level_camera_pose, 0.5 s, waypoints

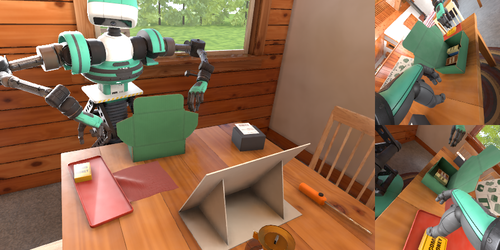R -353 500 874, -5 100 1, 92 4 40, 74, tips 15 2 125, 24 91 126, 6 91 126, -10 41 66, -21 39 60. L 53 463 1145, 6 97 -24, 50 18 85, 31, tips 15 -24 125, 23 -70 125, 7 -70 125, -10 -40 66, -21 -39 60. Base. Camera 607, 2 44 90, 100 -4 0
R412625469495600501592504540074t500500500i500500500m500500500r500500500l500500500 L513616536506597476550518585031t500500500i500500500m500500500r500500500l500500500 B500500500

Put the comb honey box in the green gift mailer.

R405635446503600491592501540074r500500499l501500499
